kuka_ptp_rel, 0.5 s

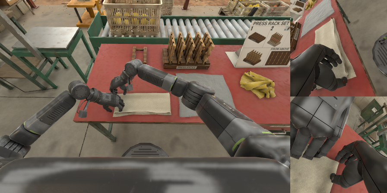R joints 59 -1 -73 64 75 -59 -37, 445 157 842, -1 -1 -100, -1 100 -1, 36, tips 15 21 124, 21 72 125, 4 72 125, -13 73 122, -28 75 109. L joints 18 48 -33 116 75 -71 -44, 332 170 842, 0 0 -100, -13 99 0, 36, tips 15 -21 125, 21 -72 125, 4 -72 125, -12 -73 122, -27 -75 109. Torso joints 338. Base. Head 0 57. Camera 68 3 1415, 53 0 -85, 0 -100 0

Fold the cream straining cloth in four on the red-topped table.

R: PTP_REL {A1 -1.02, A2 -0.68, A3 -0.23, A4 -1.41, A5 -0.34, A6 1.20, A7 -1.40}
L: PTP_REL {A1 1.87, A2 -2.23, A3 -2.16, A4 -3.47, A5 1.20, A6 -1.59, A7 -5.55}
